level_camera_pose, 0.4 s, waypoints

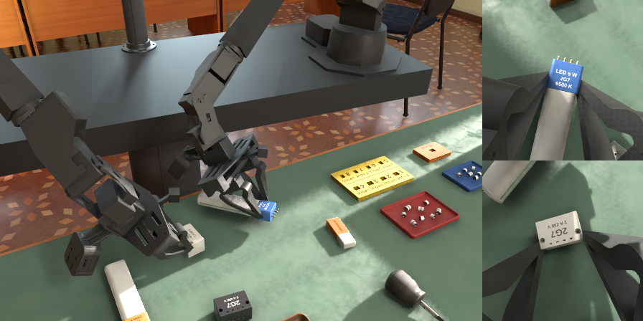R -100 491 504, 46 83 31, 56 0 -83, 44. L 27 482 570, 49 84 -23, -38 -4 -92, 31. Camera 514, 0 56 83, 100 1 0
R475623376546583531556500417044 L507620392549584477462496408031

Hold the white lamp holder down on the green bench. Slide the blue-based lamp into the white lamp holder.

R475623376546584528552500414039 L505616391536575445423491437026
